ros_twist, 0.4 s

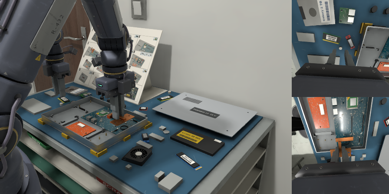R 439 -126 83, 0 0 -100, 100 0 0, 9. L 458 217 61, -1 0 -100, -1 -100 0, 27. Base. Camera -39 -652 431, 70 61 -39, 65 -76 -2

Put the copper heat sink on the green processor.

right_twist: {linear: {x: 0.087, y: 0.260, z: -0.030}, angular: {x: 0.00, y: 0.00, z: 0.00}}
right_gripper: {position: 0.006}
left_twist: {linear: {x: 0.000, y: 0.000, z: 0.000}, angular: {x: 0.00, y: 0.00, z: 0.00}}
left_gripper: {position: 0.027}
cmd_vel: {linear: {x: 0.000, y: 0.000}, angular: {z: 0.000}}
